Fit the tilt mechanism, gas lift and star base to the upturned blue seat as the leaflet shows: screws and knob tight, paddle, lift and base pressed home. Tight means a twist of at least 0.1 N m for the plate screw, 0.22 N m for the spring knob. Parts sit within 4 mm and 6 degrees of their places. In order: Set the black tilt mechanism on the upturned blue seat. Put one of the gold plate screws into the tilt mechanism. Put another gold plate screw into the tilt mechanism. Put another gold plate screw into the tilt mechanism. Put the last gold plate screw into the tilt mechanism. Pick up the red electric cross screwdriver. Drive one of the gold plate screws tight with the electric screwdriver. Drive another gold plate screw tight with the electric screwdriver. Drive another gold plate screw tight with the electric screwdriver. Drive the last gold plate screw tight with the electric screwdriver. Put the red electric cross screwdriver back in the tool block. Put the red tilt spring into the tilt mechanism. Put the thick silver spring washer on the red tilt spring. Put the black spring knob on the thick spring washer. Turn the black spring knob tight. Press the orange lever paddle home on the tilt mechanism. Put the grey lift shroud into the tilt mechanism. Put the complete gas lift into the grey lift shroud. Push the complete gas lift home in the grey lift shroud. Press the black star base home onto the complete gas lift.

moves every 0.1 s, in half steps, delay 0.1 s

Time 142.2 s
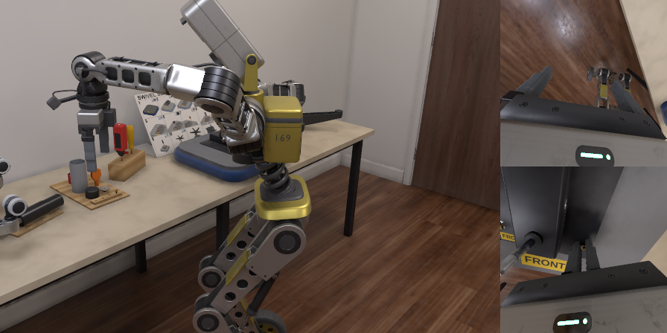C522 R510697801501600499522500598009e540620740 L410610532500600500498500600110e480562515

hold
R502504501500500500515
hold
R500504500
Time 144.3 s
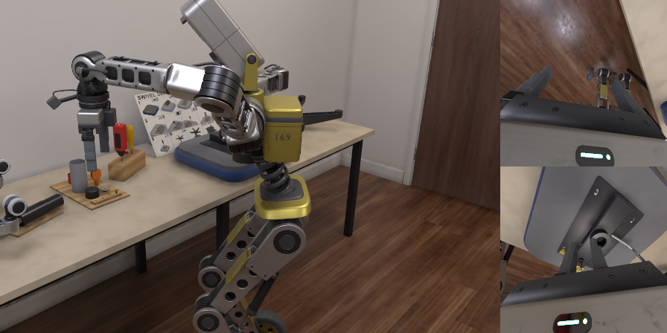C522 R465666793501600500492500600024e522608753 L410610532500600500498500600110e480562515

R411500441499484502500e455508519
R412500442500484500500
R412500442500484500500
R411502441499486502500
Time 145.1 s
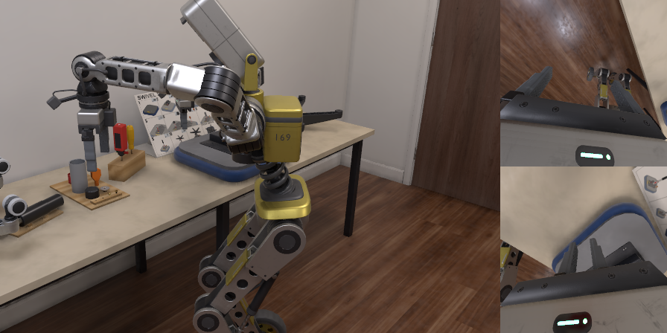C522 R426667766501600500469500595024e495607759 L410610532500600500498500600110e480562515

R427518431499484502500
R430522428499486502500
R434526427500486500500
R435528425502484501500
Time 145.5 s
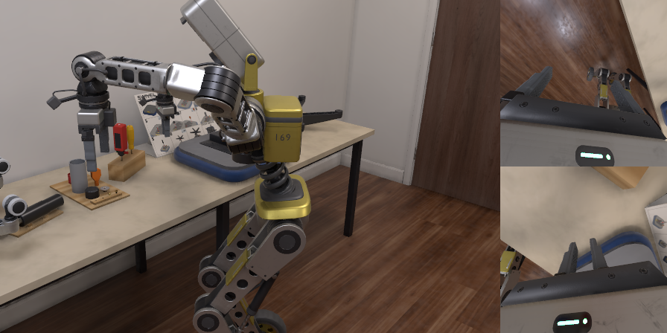C522 R411672750501600500458500591024e479607758 L410610532500600500498500600110e480562515

R438532422499484502500
R440534419499486502500e421504479
R440536419500486500500e421504472
R440534419500484500500e421506466
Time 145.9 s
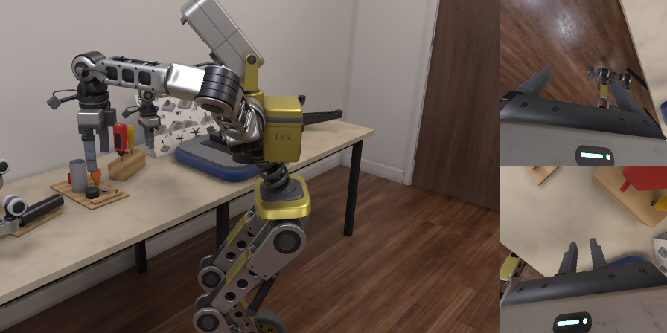C522 R397679733501600500448500585024e461608753 L410610532500600500498500600110e480562515

R443536419500484500500
R440534419500484503500
R440534419499484502500
R442536420499484502500
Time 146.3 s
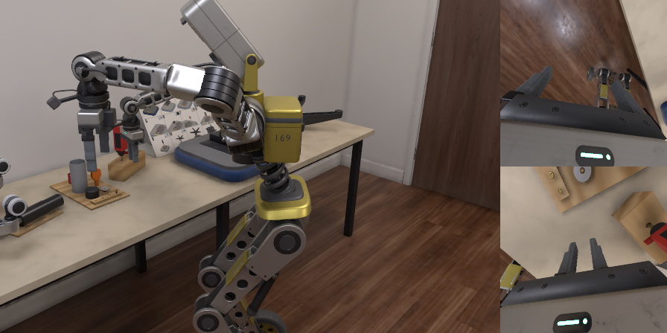C522 R384687715501600500438500578024e444612743 L410610532500600500498500600110e480562515

R443536422500486500500
R444532425502486501500
R454526437500488503500
R469518457499492502500
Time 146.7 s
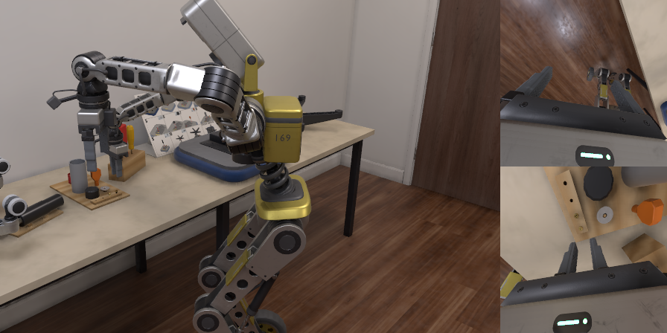C522 R372694697501600501429500571024e432617728 L410610532500600500498500600110e480562515

R483510477
R494504492500498500500
hold
hold
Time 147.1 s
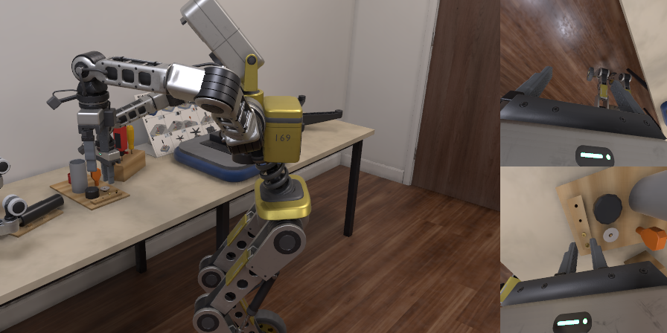C522 R369696693501600500427500569024e429618725 L410610532500600500498500600110e480562515

hold
R499514502
R499532502
R502544501
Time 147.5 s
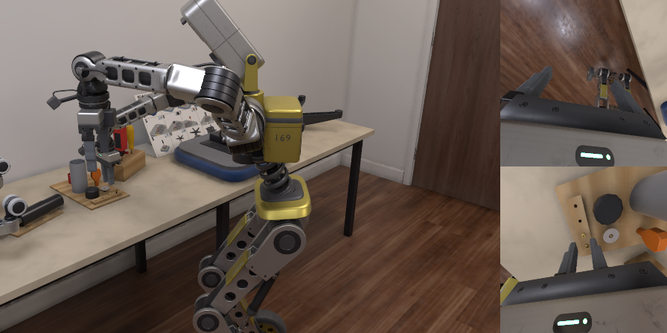C522 R369700693501600500427500569024e429620724 L410610532500600500498500600110e480562515

R502548501
R500540500
R500526500
R500514500
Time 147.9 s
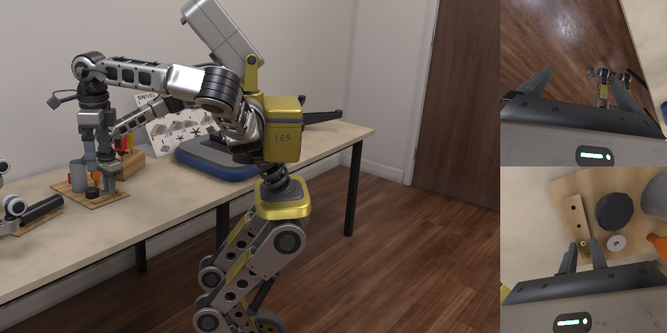C522 R369708693501600500427500569024e429624721 L410610532500600500498500600110e480562515

R498508499
R498504499
R500502500
hold
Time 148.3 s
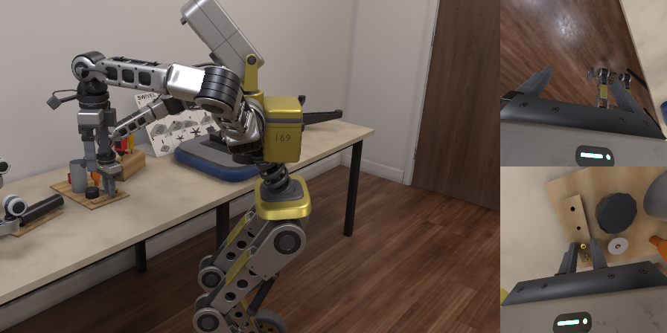C522 R369709693501600500427500569024e429625721 L410610532500600500498500600110e480562515

R502500501500500500476
hold
hold
hold
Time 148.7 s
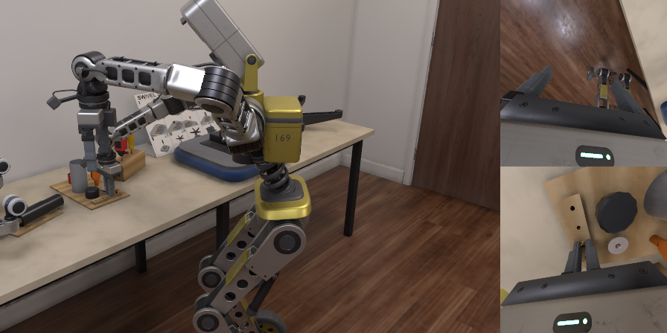C522 R369709693501600500427500569010e429625721 L410610532500600500498500600110e480562515

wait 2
R500486500
R503472503500502500500
R518464519500508500500
R538464536500514500500
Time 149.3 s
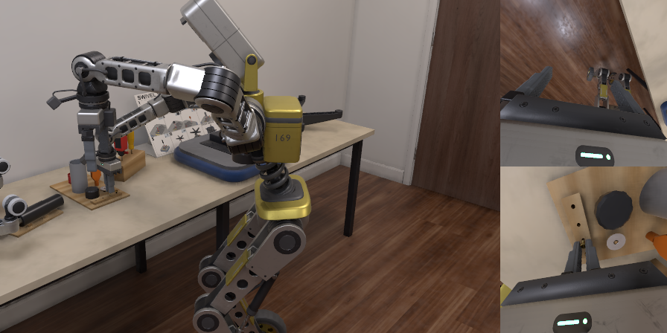C522 R371704695500600500429500571010e430622725 L410610532500600500498500600110e480562515

R559470554500522500500
R572476563500528500500
R579478568498530499500
R577478570498528499500e576472566
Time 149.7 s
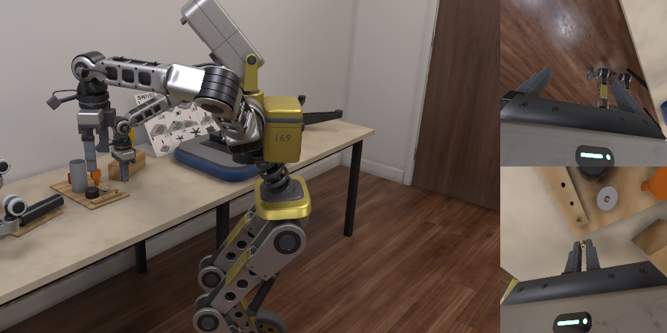C522 R386698708500600500444500583010e444617742 L410610532500600500498500600110e480562515

R576480568500528497500
R577480567501528498500
R577480570501530498500
R576480571500530500500
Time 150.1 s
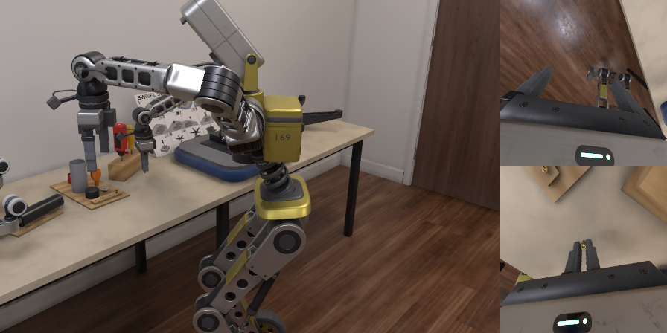C522 R402693724500600500464500593010e462612753 L410610532500600500498500600110e480562515

R572480573500528500500
R569482573498528499500
R566484576498528499500
R562488581501528498500
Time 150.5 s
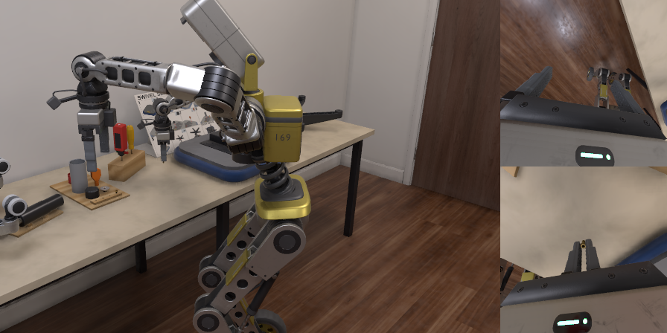C522 R418689741500600499485501599010e482608759 L410610532500600500498500600110e480562515

R558488585501530498500
R554488587500530500500
R552490590500528500500
R548494592501528498500e544498498
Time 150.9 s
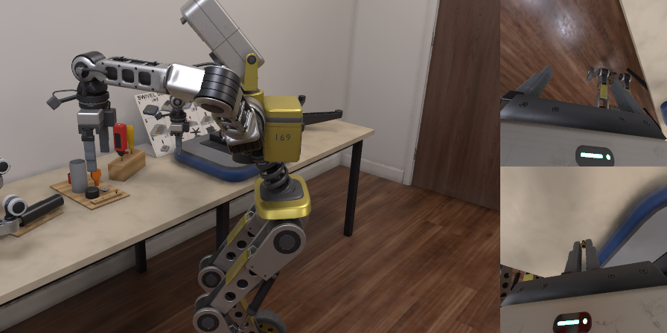C522 R430687760500600499507501600010e497606759 L410610532500600500498500600110e480562515

R545496595501530498500e534502498
R544494596500530500500e525500498
R544494596500528500500e517498499
R544496596500528500500e508502499
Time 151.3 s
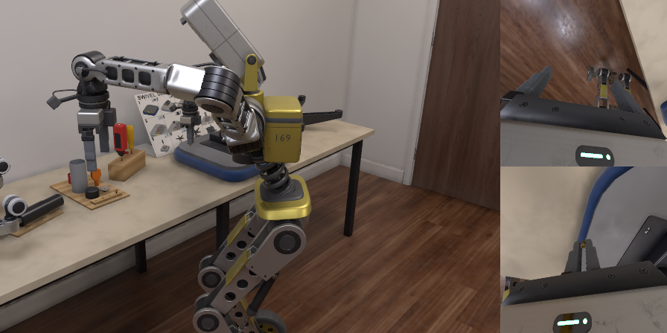C522 R439686781501600499529501596010e503606759 L410610532500600500498500600110e480562515

R544496596501530498500
R542494595501528498500
R539498589500526500500
R535506578502524501500
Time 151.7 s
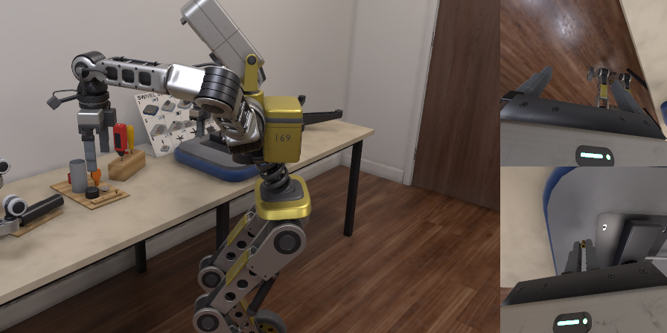C522 R448685802501600498549501587010e500606759 L410610532500600500498500600110e480562515

R522518548503514500500
R508526518
R502520504501502498500
hold
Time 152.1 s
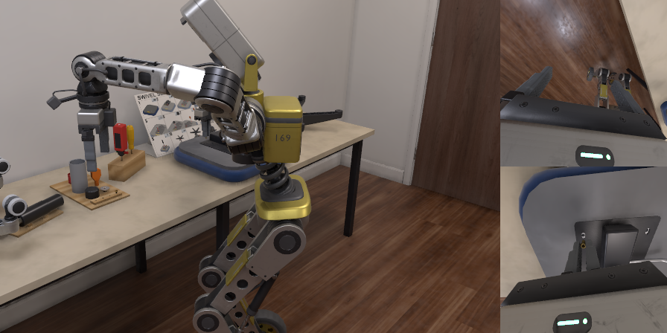C522 R451689808501600499555500583010e496607759 L410610532500600500498500600110e480562515

hold
hold
R500504500
R498510499
R497518500
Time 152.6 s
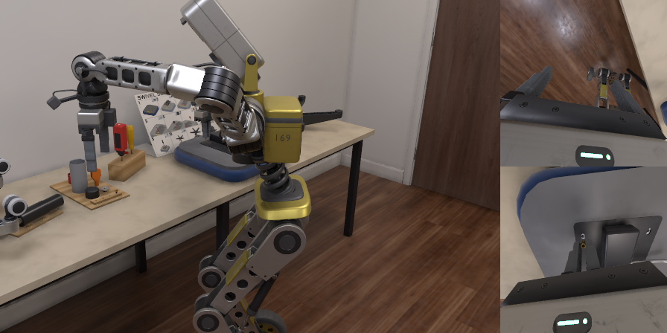C522 R451690808501600499555500583010e496607759 L410610532500600500498500600110e480562515

R497522500
R497520500
R500518500
R500516500
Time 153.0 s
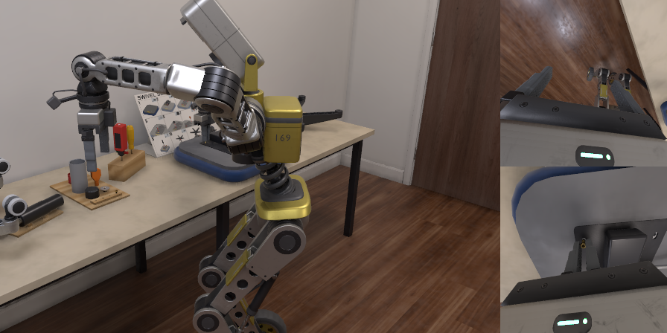C522 R451695808501600499555500583010e493608760 L410610532500600500498500600110e480562515

R500516500
R500512500
R501508498
hold
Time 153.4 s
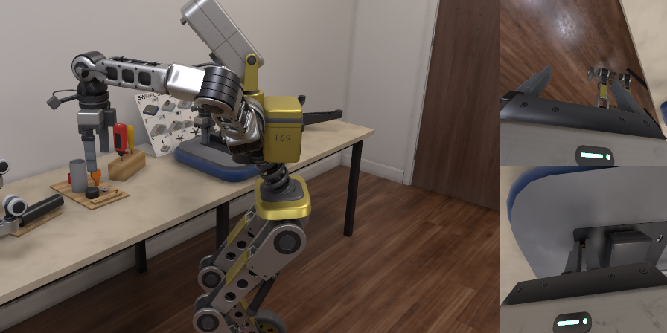C522 R451697808501600500555500583010e491608760 L410610532500600500498500600110e480562515

hold
R501506498500498500515
hold
hold
hold
